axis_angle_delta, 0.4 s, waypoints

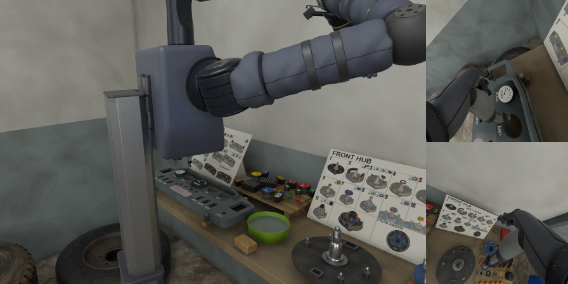R 491 -163 1439, 0 0 -100, 100 0 0, 96, tips 15 -12 123, 21 106 124, 4 106 125, -13 107 122, -28 104 102. L 232 625 973, 0 1 -100, 50 -87 -1, 56, tips 16 0 123, 15 -98 124, 6 -44 74, -10 -40 66, -22 -39 60. Base. Camera -215 -794 1492, 39 88 -27, 91 -41 -3

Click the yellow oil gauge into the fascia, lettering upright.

right position: -0.1 -0.3 -0.1; rotation: 0.97 -0.20 -0.11 0.2
left position: 7.9 -12.1 0.9; rotation: 0.04 0.21 -0.98 18.9; gripper: 4.4; thumb: 0.0 -0.7 0.1; index: 0.0 1.1 0.2; middle: 0.0 0.0 0.0; ring: 0.0 0.0 0.0; little: 0.0 0.0 0.1
base: 0.0 0.0 0.0
